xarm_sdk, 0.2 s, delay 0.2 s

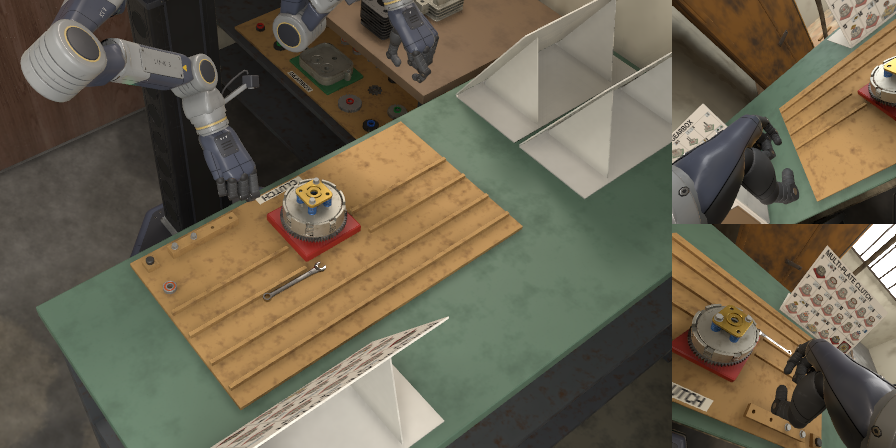R 377 -152 124, 3 0 -100, 100 -4 3, 9, tips 18 30 106, 18 64 108, 6 43 74, -10 40 66, -21 39 60. L 363 258 202, 0 0 -100, -100 0 0, 24, tips 16 -20 106, 16 -74 108, 6 -44 74, -10 -40 66, -22 -39 59. Base. Camera 1306 -699 1303, -49 42 -76, 61 79 3
right.set_servo_cartesian([376.7, -152.2, 124.1, 178.4, 0.1, 87.7])
right.set_gripper_position(78)
right.move_thumb(17.7, 29.8, 105.9)
right.move_index(17.7, 63.9, 107.5)
right.move_middle(6.1, 43.5, 73.7)
right.move_ring(-9.9, 40.2, 65.9)
right.move_little(-21.2, 38.9, 60.0)
left.set_servo_cartesian([362.5, 258.4, 202.0, -179.8, -0.2, -89.7])
left.set_gripper_position(212)
left.move_thumb(16.1, -20.2, 106.4)
left.move_index(16.3, -74.4, 107.9)
left.move_middle(6.2, -43.9, 73.9)
left.move_ring(-9.7, -40.5, 66.1)
left.move_little(-21.5, -39.0, 59.5)
base.move(0.0, 0.0, 0.0)

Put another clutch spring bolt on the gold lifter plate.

right.set_servo_cartesian([360.2, -201.9, 94.7, 177.8, -0.2, 121.7])
right.set_gripper_position(77)
right.move_thumb(17.6, 30.2, 105.9)
right.move_index(17.6, 63.6, 107.4)
right.move_middle(5.8, 43.9, 73.2)
right.move_ring(-10.0, 40.2, 65.8)
right.move_little(-20.9, 38.8, 60.0)
left.set_servo_cartesian([362.3, 258.0, 202.6, -179.8, -0.1, -89.7])
left.set_gripper_position(216)
left.move_thumb(16.1, -20.1, 106.4)
left.move_index(15.9, -74.5, 108.2)
left.move_middle(6.2, -43.9, 74.0)
left.move_ring(-9.8, -40.5, 66.2)
left.move_little(-21.3, -39.0, 59.5)
